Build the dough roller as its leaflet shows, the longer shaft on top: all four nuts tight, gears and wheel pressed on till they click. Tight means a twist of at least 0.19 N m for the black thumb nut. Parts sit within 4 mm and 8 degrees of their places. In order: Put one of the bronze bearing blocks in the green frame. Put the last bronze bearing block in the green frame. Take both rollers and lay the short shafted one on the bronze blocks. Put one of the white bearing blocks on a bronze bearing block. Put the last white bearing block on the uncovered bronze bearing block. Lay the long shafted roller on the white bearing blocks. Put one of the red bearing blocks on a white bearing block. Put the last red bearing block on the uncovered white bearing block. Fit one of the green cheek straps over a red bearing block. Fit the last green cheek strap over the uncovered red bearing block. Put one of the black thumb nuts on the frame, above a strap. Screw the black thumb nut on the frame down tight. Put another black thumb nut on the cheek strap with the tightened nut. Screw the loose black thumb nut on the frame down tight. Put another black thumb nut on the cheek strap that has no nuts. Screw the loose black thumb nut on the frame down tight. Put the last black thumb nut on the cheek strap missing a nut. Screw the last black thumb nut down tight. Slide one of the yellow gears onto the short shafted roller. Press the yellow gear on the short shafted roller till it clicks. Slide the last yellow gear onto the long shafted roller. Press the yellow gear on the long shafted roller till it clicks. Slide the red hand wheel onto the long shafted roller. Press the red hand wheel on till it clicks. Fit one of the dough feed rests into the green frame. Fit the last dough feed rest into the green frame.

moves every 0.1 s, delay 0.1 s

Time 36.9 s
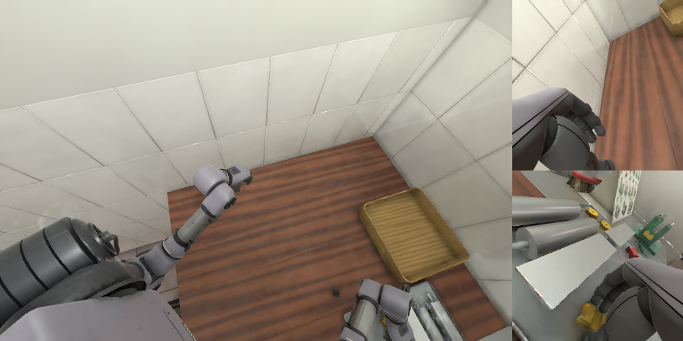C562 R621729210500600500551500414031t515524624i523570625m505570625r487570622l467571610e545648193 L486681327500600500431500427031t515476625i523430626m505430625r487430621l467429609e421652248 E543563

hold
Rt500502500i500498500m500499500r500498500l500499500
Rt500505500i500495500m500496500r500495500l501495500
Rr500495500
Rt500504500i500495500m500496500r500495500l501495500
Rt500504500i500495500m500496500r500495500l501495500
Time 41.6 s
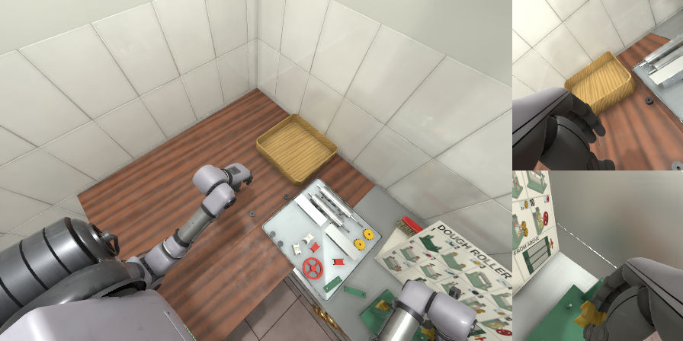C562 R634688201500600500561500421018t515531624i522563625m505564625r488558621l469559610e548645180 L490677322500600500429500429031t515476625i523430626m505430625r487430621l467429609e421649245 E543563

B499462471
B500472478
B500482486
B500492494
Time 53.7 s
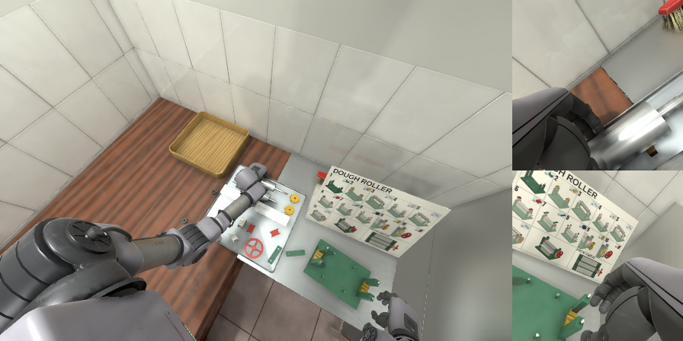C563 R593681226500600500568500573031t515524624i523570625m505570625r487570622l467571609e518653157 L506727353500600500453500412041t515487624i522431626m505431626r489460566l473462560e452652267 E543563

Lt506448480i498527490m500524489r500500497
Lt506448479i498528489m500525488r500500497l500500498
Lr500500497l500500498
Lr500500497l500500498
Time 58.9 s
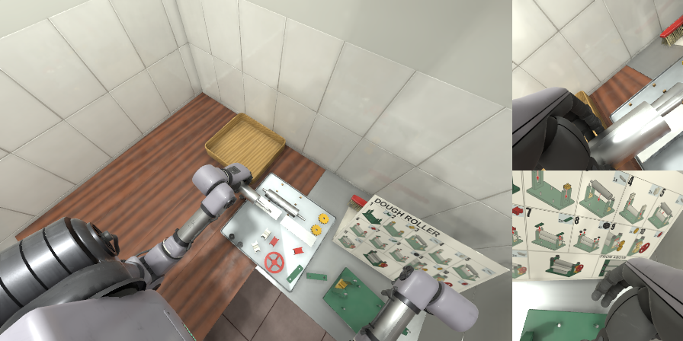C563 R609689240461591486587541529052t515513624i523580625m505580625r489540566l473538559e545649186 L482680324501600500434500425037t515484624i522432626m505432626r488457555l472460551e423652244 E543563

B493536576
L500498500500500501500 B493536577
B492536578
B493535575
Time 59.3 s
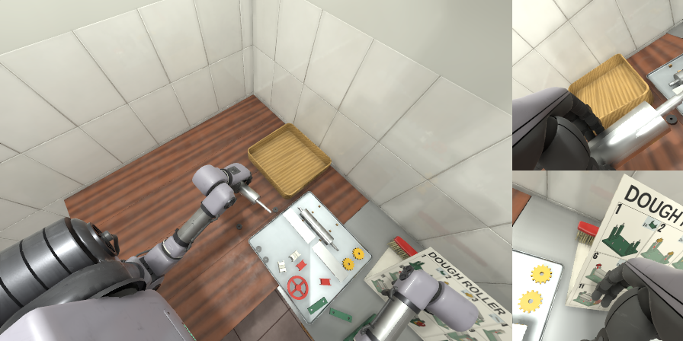C563 R608689242461591486586541529052t515513624i523580625m505580625r489540566l473538559e544649188 L480680327500600500434500425037t515484624i522432626m505432626r488457555l472460551e422652245 E543563

B494534571
R500500500 L501497500 B494530564
B495526556
B496522546
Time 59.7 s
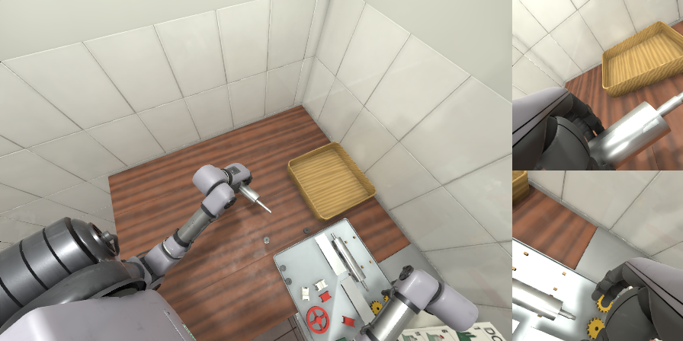C563 R610690240461591487587541528052t515513624i523580625m505580625r489540566l473538559e546649187 L483680325500600500433500425037t515484624i522432626m505432626r488457555l472460551e424653244 E543563

B497518538
B498512527
B499506515
hold
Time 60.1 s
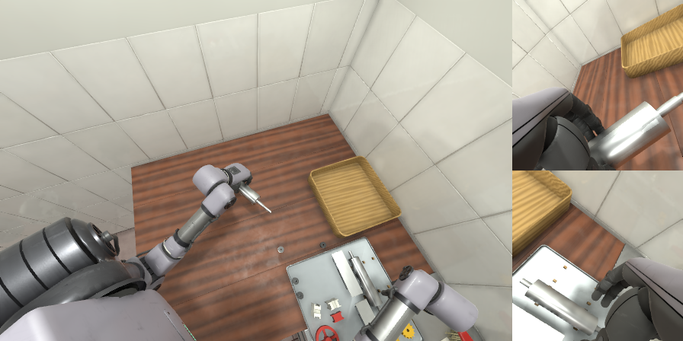C563 R610690236461591487587541527052t515513624i523580625m505580625r489540566l473538559e545649186 L485680323500600500433500426037t515484624i522432626m505432626r488457555l472460551e422652243 E543563

hold
hold
hold
hold
R499508503
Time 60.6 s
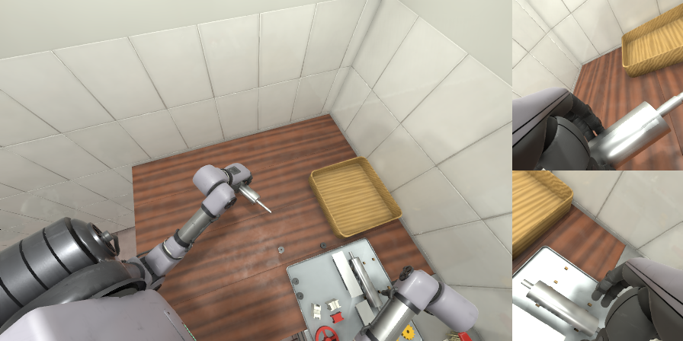C563 R611689235461591488587541527052t515513624i523580625m505580625r489540566l473538559e544649186 L486680323500600500432500426037t515484624i522432626m505432626r488457555l472460551e423652243 E543563

R498518505500499500500
R497529508
R497536510500499500500
R497532510
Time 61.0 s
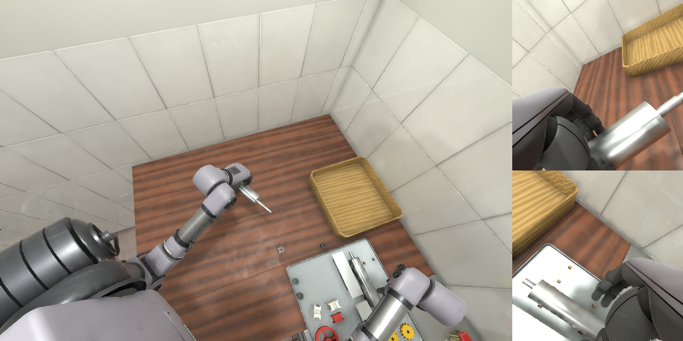C563 R610695237461591487587541527052t515513624i523580625m505580625r489540566l473538559e543649187 L486680323500600500432500426037t515484624i522432626m505432626r488457555l472460551e423652243 E543563

R497522507501499499500
R499511504
hold
hold
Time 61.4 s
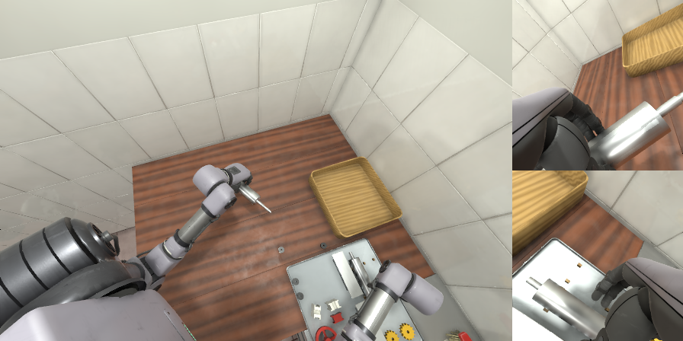C563 R609707240461591487587541529052t515513624i523580625m505580625r489540566l473538559e542649190 L486680323500600500432500426037t515484624i522432626m505432626r488457555l472460551e423652243 E543563

hold
R500509500
R500519500
R500529500
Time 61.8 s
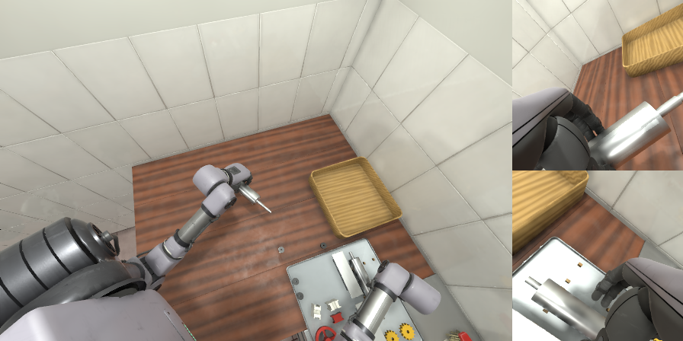C563 R609710240461591487587541529052t515513624i523580625m505580625r489540566l473538559e542649190 L486680323500600500432500426037t515484624i522432626m505432626r488457555l472460551e423652243 E543563

R500535500
R500533500
R500525500
R500516501
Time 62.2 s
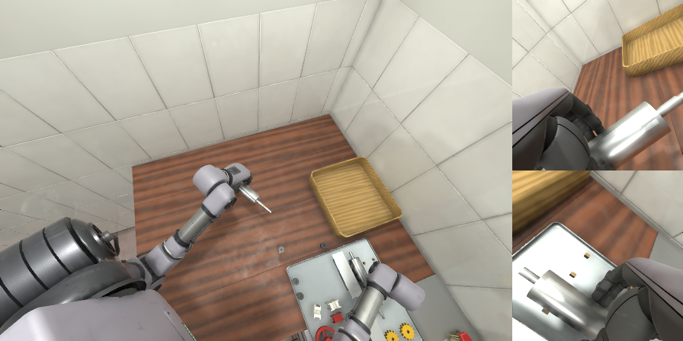C563 R609723240461591487587541529052t515513624i523580625m505580625r489540566l473538559e543648192 L486680323500600500432500426037t515484624i522432626m505432626r488457555l472460551e423652243 E543563

R500509501
hold
hold
hold
Rt500504500i500497500m500496500
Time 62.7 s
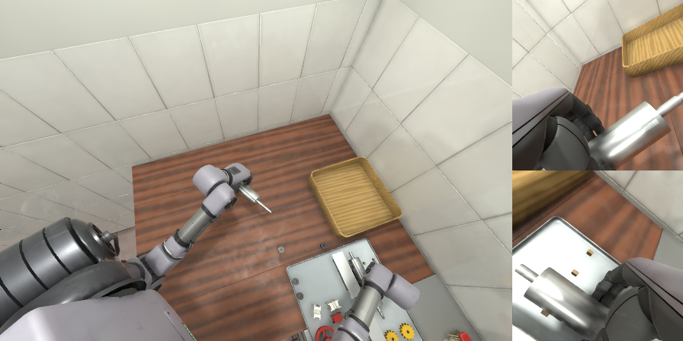C563 R609727240462592487587540529051t515513624i523579625m505580625r489540566l473538559e544648193 L486680323500600500432500426037t515484624i522432626m505432626r488457555l472460551e423652243 E543563

Rt500505500i500495500m500495500
Rt500505500m500495500
Rt500504500i500495500m500495500
Rt500504500i500499500m500495500
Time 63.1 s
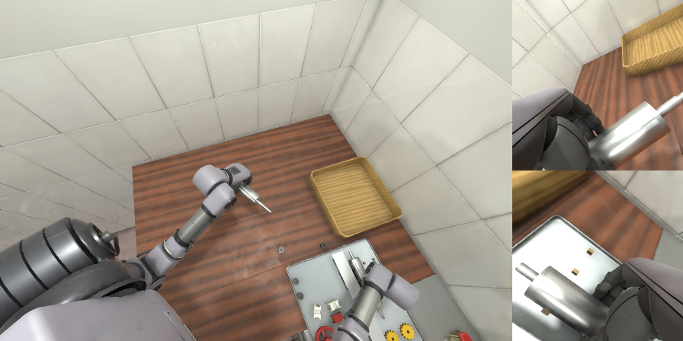C563 R609727240462591487587540529042t515518624i523575625m505575625r489540566l473538559e544648193 L486680323500600500432500426037t515484624i522432626m505432626r488457555l472460551e423652243 E543563

Rt500501500m500499500
Rt501519496i499491498m500492497r500500498l500500499
Rt503537487i498481495m500483493r500500497l500500497
Rt505548478i498474492m500476490
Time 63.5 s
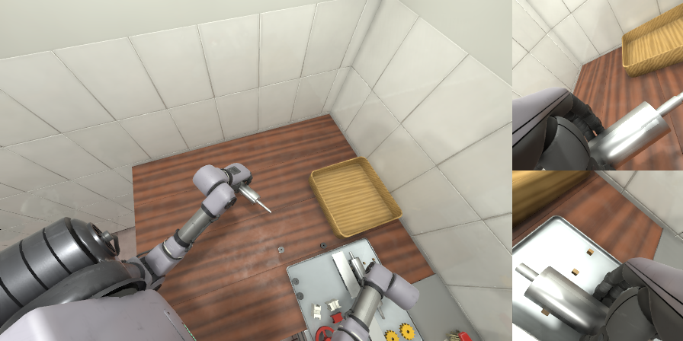C563 R609727240462591487587541529039t515520624i523574625m505574625r489540566l473538558e544648193 L486680323500600500432500426037t515484624i522432626m505432626r488457555l472460551e423652243 E543563

Rt506547479r500500497
Rt506547479i498473492m500474490r500500497l500500498
Rt506547478l500500498
Rr500500497l500500498
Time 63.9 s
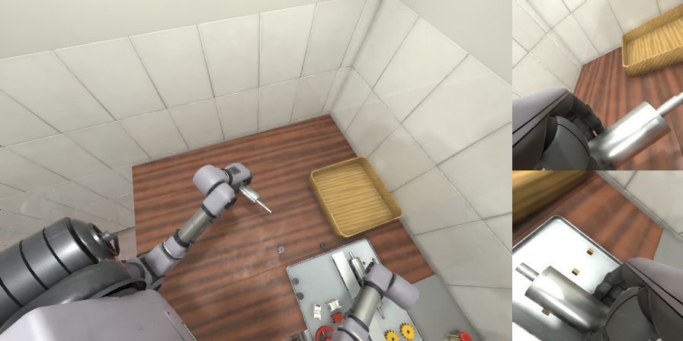C563 R609727240462591487587541529037t515521624i523573625m505573625r489540562l473538555e544648193 L486680323500600500432500426037t515484624i522432626m505432626r488457555l472460551e423652243 E543563

Rl500501498
R501498501r500501497l500501498
R501493501
R501483501r500501498l500501498
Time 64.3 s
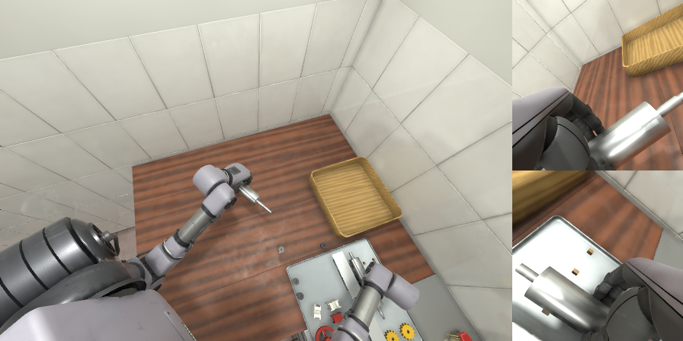C563 R609727240461591487587541529037t514522624i523573625m505574625r488541559l473539553e544648193 L486680323500600500432500426037t515484624i522432626m505432626r488457555l472460551e423652243 E543563

R502469501
R503453502t507547478i498473491m500474489r500501498
R503444502
R502442501
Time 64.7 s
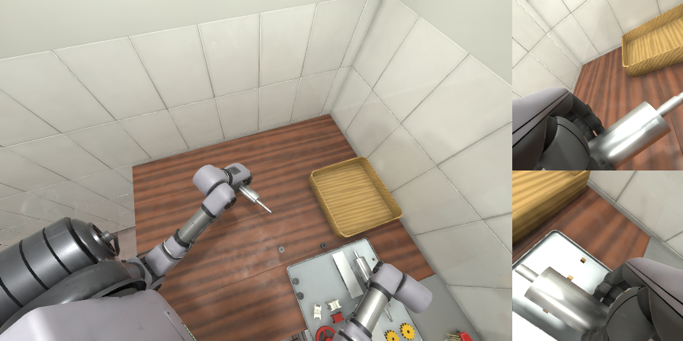C563 R609712240462592488587540529037t514522624i523573625m505574626r488542556l472540551e542649190 L486680323500600500432500426037t515484624i522432626m505432626r488457555l472460551e423652243 E543563

R502445501 Lt505449478m500524488
R502453501
R502466501
R501479501
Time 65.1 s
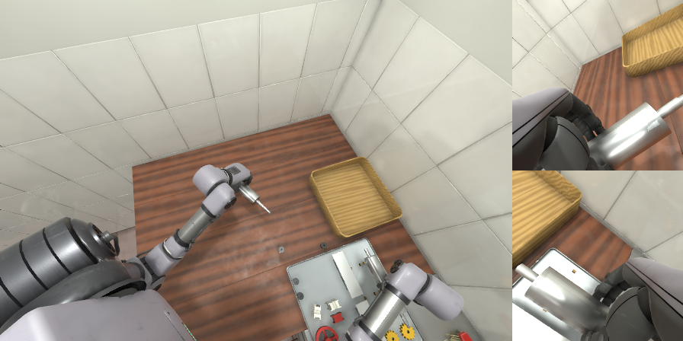C563 R609692240462592488587540529037t514522624i523573625m505574626r488542556l472540551e542649190 L486680323500600500432500426037t514484624i522432626m505432626r488457555l472460551e423652243 E543563

hold
hold
R501498501
hold
B499498496
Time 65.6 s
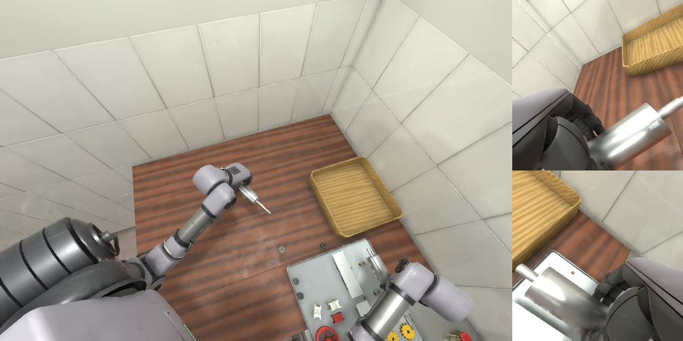C563 R609689240462591487587541529037t514522624i523573625m505574626r488542556l472540551e543649190 L485680323500600500432500426037t513484624i522433626m505432626r488457555l472460551e423652243 E543563

B496493486
B491487472
B485480457
B481474444
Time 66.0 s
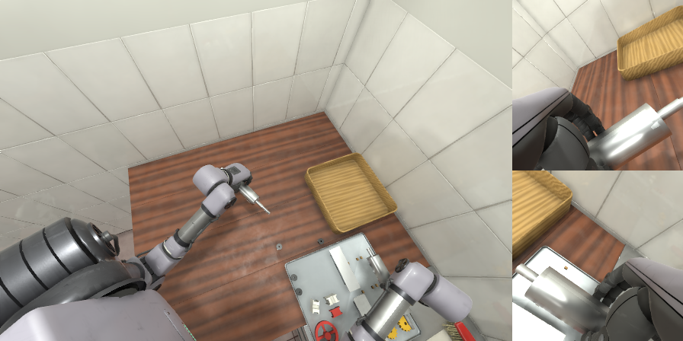C564 R610690236461591488587541527037t514522624i523573625m505574626r488542556l472540551e543650188 L489681322500600500430500428037t513484624i522433626m505432626r488457555l472460551e424653243 E543563

Rt508547478r500501500 Lt508449478 B478471436
B476469430
B475468429
B476469431
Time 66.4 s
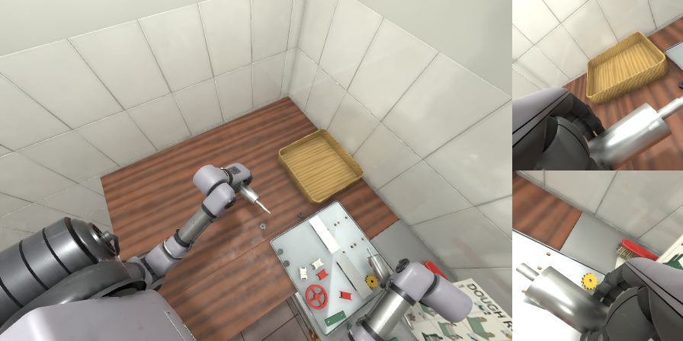C563 R610690234461591489588540525037t515522624i523573625m505574626r488543556l472540551e542650188 L491681324500600500429500430037t514484624i522433626m505432626r488457555l472460551e425653247 E543563

B477470433
B480473441
B484478452
B490486467
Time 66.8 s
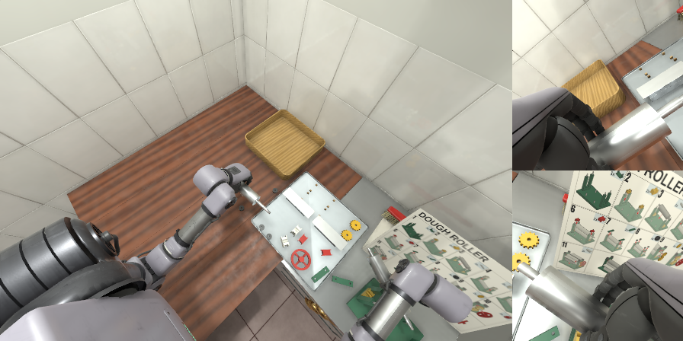C563 R608690236461591489588541526037t516522624i523573625m505573626r488543556l472540551e540650189 L488681323500600500430500429037t514484624i522433626m505432626r488457555l472460551e422653246 E543563

B495492482
hold
hold
hold
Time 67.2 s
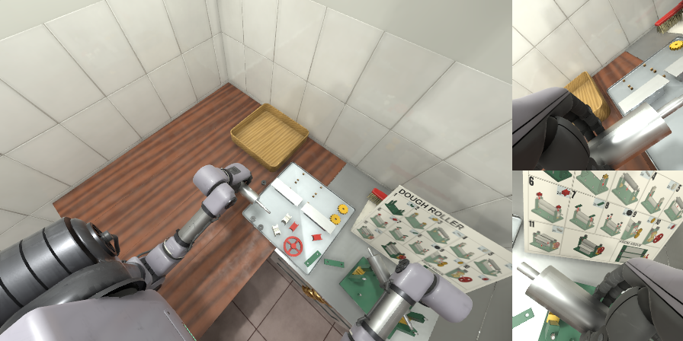C563 R612691245461591488587541528037t516522624i523573625m505573626r488543556l472540551e546651196 L490682329500600500431500427037t514484624i522433626m505432626r488457555l472460551e426655250 E543563

hold
hold
hold
Lt508449478i498529488
